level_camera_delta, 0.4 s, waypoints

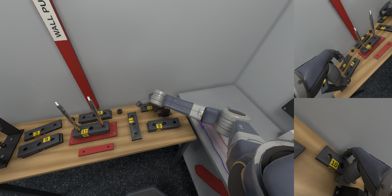R 47 641 514, 14 99 6, -21 -2 98, 68, tips 15 6 124, 24 88 125, 6 89 125, -10 40 67, -22 39 59. L -491 363 159, 1 100 0, -5 0 -100, 63, tips 15 -8 124, 24 -86 125, 6 -86 125, -10 -41 66, -21 -39 60. Base. Head -12 48. Camera 1416, 0 74 67, 100 0 0

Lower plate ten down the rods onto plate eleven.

R500500500500499500481t500512500i500488500m500488500r500501500l501500500 L500500500500499500499t501500500i500500500m500500500r500500500l500500499 B500500500
